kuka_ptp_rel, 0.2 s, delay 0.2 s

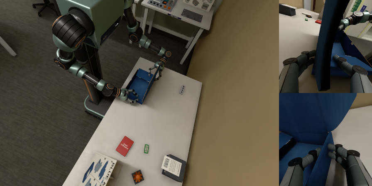R joints -35 -6 107 60 -26 28, 389 -125 859, 81 37 -46, 30 -93 -21, 14, tips 0 -18 144, 12 13 145, -12 13 145. L joints 14 10 62 73 -98 -5, 432 115 873, -17 -90 -40, -97 9 22, 43, tips 0 27 145, 12 -30 146, -12 -36 146. Torso joints 821. Base. Camera 476 -592 1753, -8 50 -86, 91 38 14

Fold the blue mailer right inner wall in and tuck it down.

R: PTP_REL {A1 0.61, A2 0.34, A3 -1.74, A4 2.21, A5 0.65, A6 -2.09}
R: GRIP(0.2)
R: SET_thumb({thumb_x 0.0, thumb_y 1.3, thumb_z -0.9})
R: SET_middle({middle_x 0.0, middle_y -1.2, middle_z -1.0})
L: PTP_REL {A1 0.12, A2 -0.04, A3 -0.18, A4 -0.06, A5 0.01, A6 -0.03}
L: GRIP(28.5)
